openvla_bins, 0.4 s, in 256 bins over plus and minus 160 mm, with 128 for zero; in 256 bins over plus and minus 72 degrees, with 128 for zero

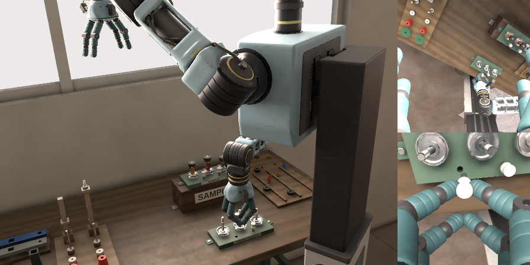R 124 264 1157, 6 91 40, 95 -18 27, 6, tips 19 -10 130, 19 12 131, -19 6 128, -19 -6 128. L -265 -245 1100, 5 93 37, 59 -33 73, 112, tips 19 66 131, 19 -66 131, -19 -66 131, -19 66 131. Base. Camera 777, -5 -93 -37

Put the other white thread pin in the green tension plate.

128 139 131 128 125 127 0 128 128 128 128 128 128 128 128 128 128 128 128 128 128 128 128 128 128 255 128 128 128 128 128 128 128 128 128 128 128 128 128 128 128
